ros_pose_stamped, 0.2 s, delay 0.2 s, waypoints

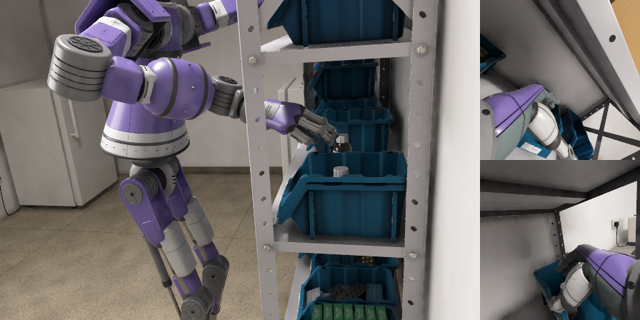R 468 -319 165, 70 28 -66, 57 -78 27, 50, tips 15 14 124, 23 79 125, 6 80 126, -10 40 66. L 365 -66 542, 16 -98 -13, -98 -17 5, 96, tips 15 12 123, 21 -106 124, 4 -106 125, -13 -107 122. Camera 536 -1170 408, -26 91 -31, 97 24 -9
right_pose: {position: {x: 0.4685, y: -0.3193, z: 0.1650}, orientation: {x: -0.847, y: -0.333, z: -0.414, w: 0.003}}
right_gripper: {position: 0.0499}
right_thumb: {thumb_x: 0.0148, thumb_y: 0.0144, thumb_z: 0.1244}
right_index: {index_x: 0.0234, index_y: 0.0788, index_z: 0.1251}
right_middle: {middle_x: 0.0064, middle_y: 0.0798, middle_z: 0.1256}
right_ring: {ring_x: -0.0099, ring_y: 0.0399, ring_z: 0.0657}
left_pose: {position: {x: 0.3648, y: -0.0661, z: 0.5423}, orientation: {x: 0.586, y: -0.471, z: 0.492, w: 0.438}}
left_gripper: {position: 0.0960}
left_thumb: {thumb_x: 0.0150, thumb_y: 0.0120, thumb_z: 0.1231}
left_index: {index_x: 0.0211, index_y: -0.1056, index_z: 0.1242}
left_middle: {middle_x: 0.0040, middle_y: -0.1062, middle_z: 0.1253}
left_ring: {ring_x: -0.0126, ring_y: -0.1069, ring_z: 0.1215}

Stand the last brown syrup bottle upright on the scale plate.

right_pose: {position: {x: 0.4734, y: -0.3453, z: 0.1571}, orientation: {x: -0.863, y: -0.332, z: -0.380, w: 0.016}}
right_gripper: {position: 0.0501}
right_thumb: {thumb_x: 0.0149, thumb_y: 0.0145, thumb_z: 0.1244}
right_index: {index_x: 0.0239, index_y: 0.0783, index_z: 0.1255}
right_middle: {middle_x: 0.0062, middle_y: 0.0802, middle_z: 0.1253}
right_ring: {ring_x: -0.0100, ring_y: 0.0407, ring_z: 0.0651}
left_pose: {position: {x: 0.3645, y: -0.0661, z: 0.5424}, orientation: {x: 0.587, y: -0.471, z: 0.492, w: 0.438}}
